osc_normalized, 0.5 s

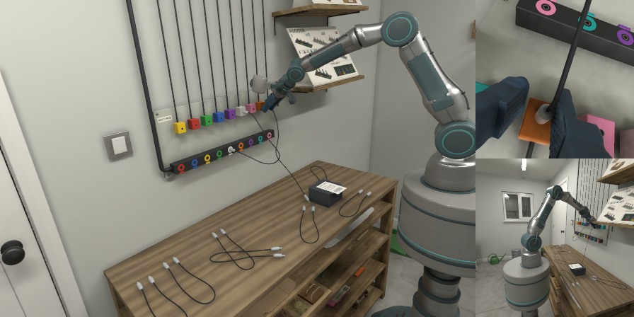R 759 117 443, 72 -2 -69, 3 100 1, 26. Base. Camera -104 1182 716, 67 -66 -35, -72 -68 -9

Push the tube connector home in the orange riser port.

[-0.094, 0.016, 0.093, 0.000, 0.000, 0.000, 0.43, -0.002, 0.000, 0.001]
